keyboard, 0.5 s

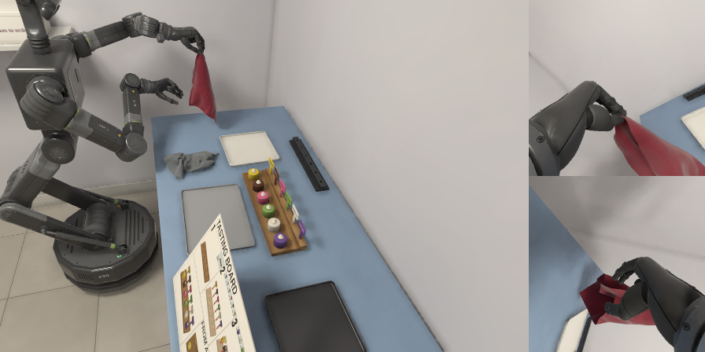R -349 798 1435, 86 50 -9, 14 -7 99, 46, tips 15 16 124, 24 77 126, 6 78 125, -10 40 66, -21 39 60. L -231 567 1437, 53 83 19, -78 56 -29, 0, tips 13 -41 125, 24 -47 125, 6 -51 126, -11 -43 56, -22 -42 51. Base. Camera 1770, 5 66 75, 100 -7 0

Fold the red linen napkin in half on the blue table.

R> d1 f6 w25 k4 e1 l4
